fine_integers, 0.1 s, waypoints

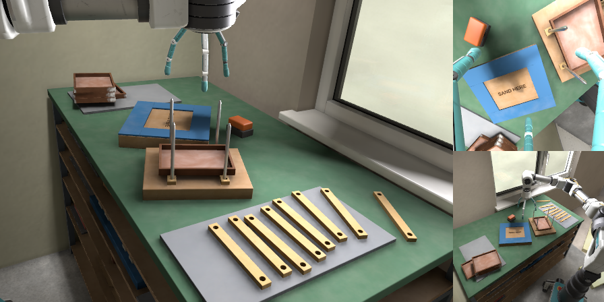R 600 -297 1008, 0 0 -100, -94 34 0, 175, tips 0 -95 200, 82 47 199, -82 47 199. Base. Camera -258 -841 1290, 80 41 -44, 49 -87 8
59956,-29711,100766,18036,-25668,2,17490,0,-9481,19973,8183,4700,19920,-8174,4723,19943,0,0,0

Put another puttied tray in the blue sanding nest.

62436,-27676,98924,19918,-24350,60,17490,0,-9483,19896,8180,4689,19927,-8175,4672,19952,11,-6,3
